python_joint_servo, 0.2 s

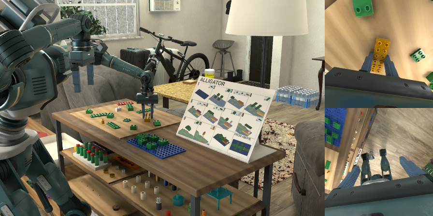R joints 124 39 -89 116 -56 98 -101, 331 -120 327, 0 0 -100, 0 -100 0, 110. L joints 95 78 -115 88 -88 70 -72, 411 504 28, -1 0 -100, -99 -16 1, 31. Torso joints 385. Base. Camera 825 -1292 590, -18 95 -27, 98 18 -1
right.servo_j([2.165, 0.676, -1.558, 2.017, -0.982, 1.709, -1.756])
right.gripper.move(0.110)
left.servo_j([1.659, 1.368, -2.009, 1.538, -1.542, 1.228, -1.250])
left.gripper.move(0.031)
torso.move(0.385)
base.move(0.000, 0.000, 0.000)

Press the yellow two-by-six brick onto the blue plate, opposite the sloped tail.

left.servo_j([1.662, 1.370, -2.007, 1.540, -1.542, 1.233, -1.250])
left.gripper.move(0.000)
